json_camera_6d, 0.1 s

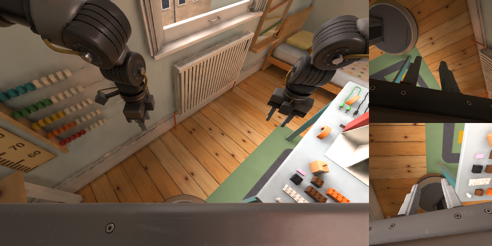R 352 -10 533, 7 62 78, 79 45 -42, 43. L -134 -4 479, 0 57 82, 0 -82 57, 36. Base. Head 0 55. Camera 622, 0 -57 -82
{"right": {"position": [0.352, -0.010, 0.533], "rotation": [0.610, -0.646, 0.458, 0.789, 0.449, -0.419], "gripper": 0.043}, "left": {"position": [-0.134, -0.004, 0.479], "rotation": [-1.000, 0.003, -0.002, -0.003, -0.818, 0.575], "gripper": 0.036}, "base": [0.000, 0.000, 0.000], "head": [-0.001, 0.960]}

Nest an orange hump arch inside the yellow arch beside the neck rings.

{"right": {"position": [0.416, -0.012, 0.549], "rotation": [0.631, -0.636, 0.443, 0.770, 0.449, -0.453], "gripper": 0.043}, "left": {"position": [-0.135, -0.004, 0.479], "rotation": [-1.000, 0.002, -0.002, -0.003, -0.818, 0.575], "gripper": 0.036}, "base": [0.000, 0.000, 0.000], "head": [-0.002, 0.960]}
